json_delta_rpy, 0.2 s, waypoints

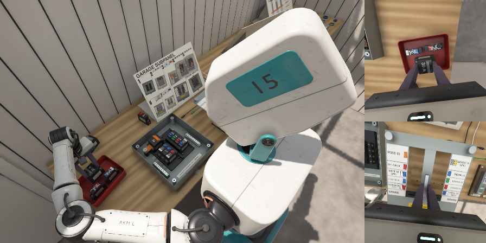R 342 -361 188, 0 0 -100, 0 -100 0, 12. L 574 349 114, 0 0 -100, -16 99 0, 47. Base. Camera 20 335 946, 42 -43 -80, -73 -69 -1

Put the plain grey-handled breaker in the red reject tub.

{"right": {"position": {"x": -0.5, "y": 0.4, "z": 3.8}, "rotation": {"roll": -0.1, "pitch": -0.1, "yaw": -0.1}, "grip": 0.00}, "left": {"position": {"x": -0.1, "y": 0.0, "z": -26.0}, "rotation": {"roll": 0.2, "pitch": -0.5, "yaw": 0.0}, "grip": 0.29}}
